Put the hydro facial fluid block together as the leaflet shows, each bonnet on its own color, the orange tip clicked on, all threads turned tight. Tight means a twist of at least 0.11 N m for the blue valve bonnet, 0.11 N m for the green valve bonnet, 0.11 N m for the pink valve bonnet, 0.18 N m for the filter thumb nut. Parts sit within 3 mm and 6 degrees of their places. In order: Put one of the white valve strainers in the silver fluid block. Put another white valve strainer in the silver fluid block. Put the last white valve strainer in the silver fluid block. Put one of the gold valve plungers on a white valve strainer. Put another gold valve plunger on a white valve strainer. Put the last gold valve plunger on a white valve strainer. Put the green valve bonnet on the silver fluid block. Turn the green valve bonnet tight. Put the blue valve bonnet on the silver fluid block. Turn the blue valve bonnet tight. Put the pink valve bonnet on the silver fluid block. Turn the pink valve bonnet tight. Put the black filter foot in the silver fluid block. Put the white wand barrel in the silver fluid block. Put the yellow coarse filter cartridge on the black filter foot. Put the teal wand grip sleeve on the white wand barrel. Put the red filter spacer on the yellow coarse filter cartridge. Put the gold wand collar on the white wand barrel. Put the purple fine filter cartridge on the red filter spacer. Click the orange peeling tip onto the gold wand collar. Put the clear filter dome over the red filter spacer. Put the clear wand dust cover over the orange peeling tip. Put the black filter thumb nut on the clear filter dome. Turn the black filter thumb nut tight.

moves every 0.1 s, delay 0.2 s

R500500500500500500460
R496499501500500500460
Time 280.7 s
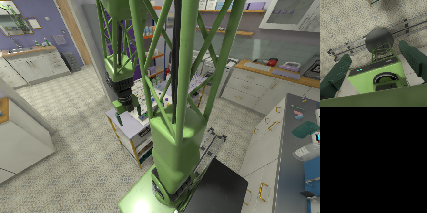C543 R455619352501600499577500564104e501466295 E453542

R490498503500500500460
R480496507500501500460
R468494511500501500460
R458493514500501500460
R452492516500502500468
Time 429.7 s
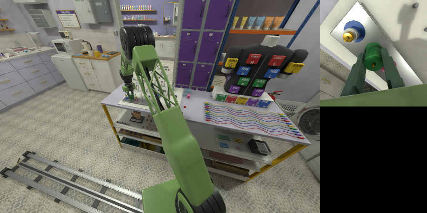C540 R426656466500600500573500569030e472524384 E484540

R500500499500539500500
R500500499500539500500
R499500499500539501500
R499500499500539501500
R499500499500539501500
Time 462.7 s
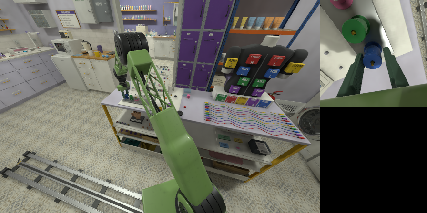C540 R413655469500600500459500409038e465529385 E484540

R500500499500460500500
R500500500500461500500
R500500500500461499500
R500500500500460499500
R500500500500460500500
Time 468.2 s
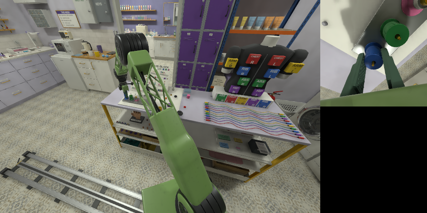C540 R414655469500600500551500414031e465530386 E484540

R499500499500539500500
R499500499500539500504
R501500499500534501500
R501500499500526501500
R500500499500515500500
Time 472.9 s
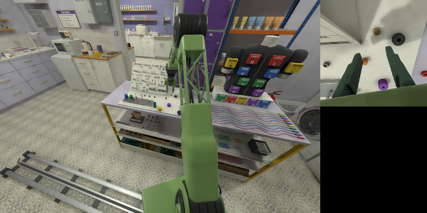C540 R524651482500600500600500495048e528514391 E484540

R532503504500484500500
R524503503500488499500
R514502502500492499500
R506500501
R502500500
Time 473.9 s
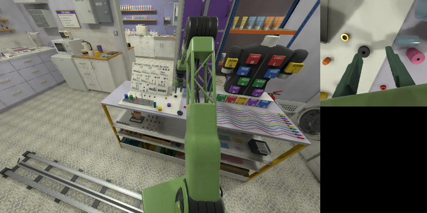C540 R543653484500600500595500530048e539516394 E484540

B482469482
B484472484
B490484491
hold
hold
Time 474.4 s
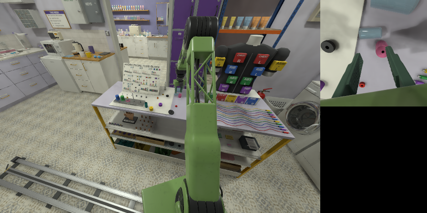C540 R543653484500600500596500530048e539516393 E484540

hold
hold
hold
R500501500
R502505500
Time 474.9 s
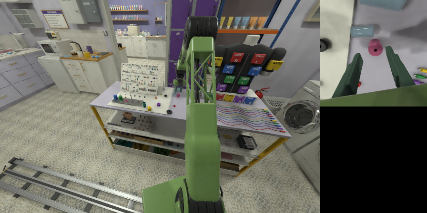C540 R543652484500600500595500530048e539516394 E484540

R503511501
R502518501
R501521500
R500519500
R500514500
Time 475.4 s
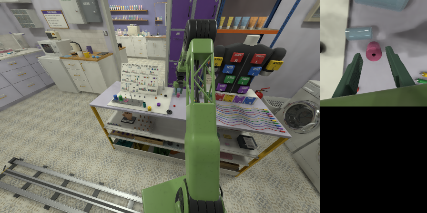C540 R544659484500600500595500530048e540519396 E484540

R500507500
R500502500500500500480
hold
hold
R500499500
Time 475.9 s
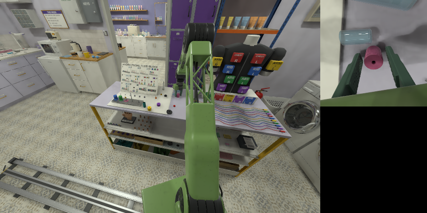C540 R544664484500600500596500530046e540522399 E484540

hold
hold
R500499500
R500493500
R498487500
R492482498
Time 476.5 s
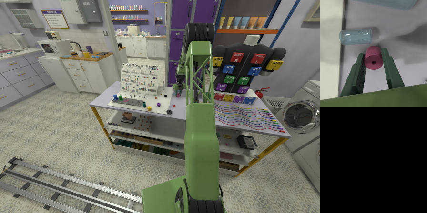C540 R544663484500600500596500530031e540522399 E484540

R486481497500499500500
R488487498500494500500
R491495499500489500500
R487498498500485500500
R478496495500481500500
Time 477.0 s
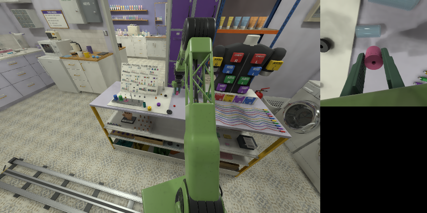C540 R539655483500600500594500534031e537517395 E484540

R466495493500475500500
R456494492500469500500
R450492490500466500500
R448492489500464500500
R447492490499464500500
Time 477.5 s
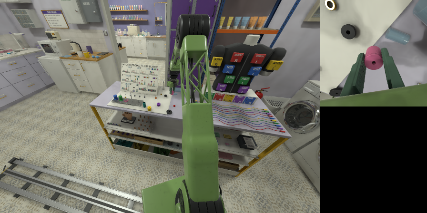C540 R524653480500600500572500570031e529515392 E484540

R447492490499464500500
R448492490500464500500
R448491490500464501500
R448492490500464501500
R448493490500464500500
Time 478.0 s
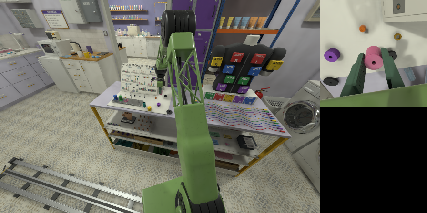C540 R495648475501600500510500600031e512512386 E484540

R448491489500464500500
R448492490500464500500
R448492490500464500500
R447492490500464500500
R447492489500464500500
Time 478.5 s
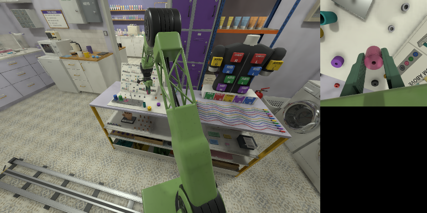C540 R466644469500600500443500582031e496511381 E484540

R448492490500464501500
R448492490500464501500
R449492490500464500500
R455494491500469500500
R464495493500474500500
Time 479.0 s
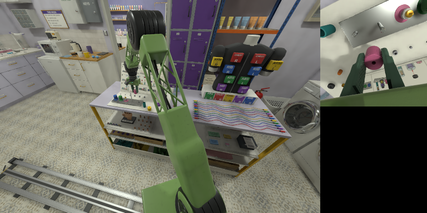C540 R436639463500600500403500526031e481513377 E484540

R478496496500478500500
R488499498500482500500
R488504498500490501500
R484509497500496501500
R488513498500499500500
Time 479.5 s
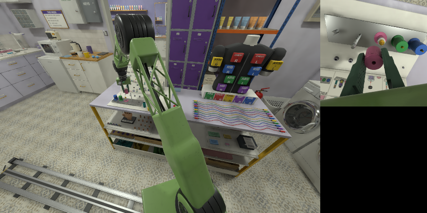C540 R419637460500600500403500477031e472515375 E484540

R496514499
R499508499
hold
hold
hold
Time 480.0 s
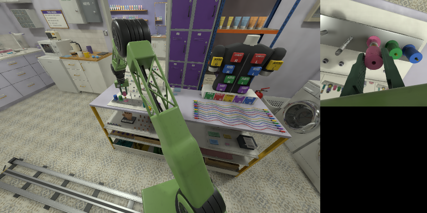C540 R415642459500600500403500474031e468518376 E484540

R500506501
R500513502
R500516501
R500515500
R500510500
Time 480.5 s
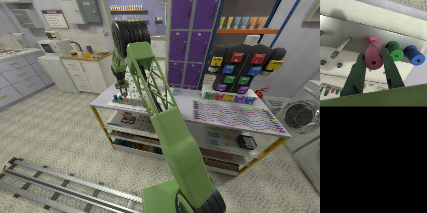C540 R415646460500600500403500474031e468520377 E484540

R500505501
R500501500
R500501499
R500501499
R501500499
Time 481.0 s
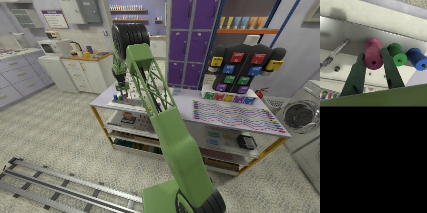C540 R414650460500600500403500474031e467522379 E484540

R501501500
hold
R500502501
R500502500
hold
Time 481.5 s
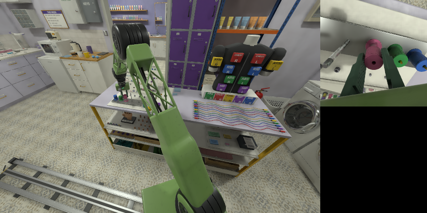C540 R415650460500600500403500474031e467522379 E484540

R499500500
hold
hold
R501504500
R501508500
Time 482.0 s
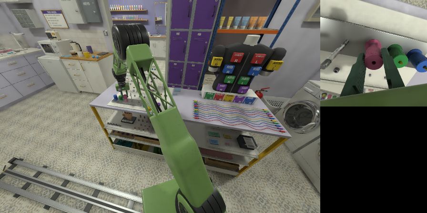C540 R414651460500600500403500474031e466522379 E484540

R500509500
R499507500500503500500
R500504500500517500500
R500501500500531500500
R500501500500538500500
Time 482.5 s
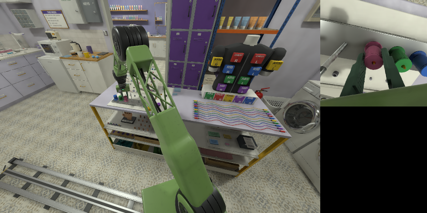C540 R415654460500600500402500480031e466523380 E484540

R500501500500539500500
R500501500500539500500
R500501500500540500500
R500501500500540500500
R500501500500539501500
